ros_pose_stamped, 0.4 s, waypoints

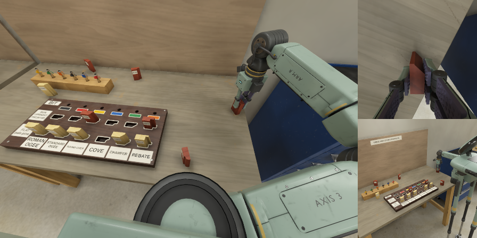R 681 -189 55, 0 0 -100, 39 -92 0, 18. Base. Head 9 52. Camera 231 11 470, 61 9 -78, 15 -99 0
pose: {position: {x: 0.6811, y: -0.1887, z: 0.0555}, orientation: {x: 0.980, y: 0.198, z: -0.001, w: 0.002}}
gripper: {position: 0.0182}
base: {forward: 0.0000, left: 0.0000, turn_left: 0.000}
head: {pan: 0.150, tilt: 0.900}

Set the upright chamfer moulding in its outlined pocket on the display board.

pose: {position: {x: 0.6715, y: -0.1631, z: 0.1159}, orientation: {x: 0.941, y: 0.339, z: 0.000, w: 0.002}}
gripper: {position: 0.0003}
base: {forward: 0.0000, left: 0.0001, turn_left: 0.000}
